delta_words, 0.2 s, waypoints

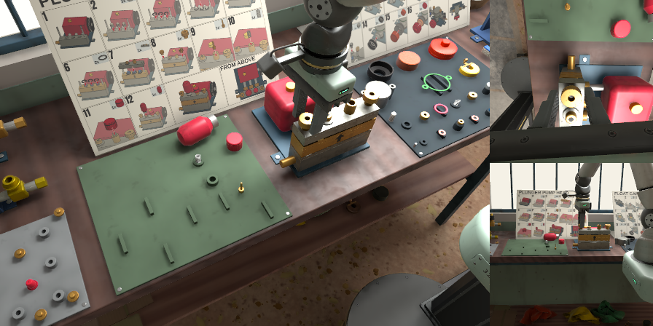R 113 493 460, -1 100 0, -54 0 84, 36. Camera 621, 1 80 60, 100 -1 0

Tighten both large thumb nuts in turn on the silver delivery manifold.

R up 4 tipaway 0 open 6
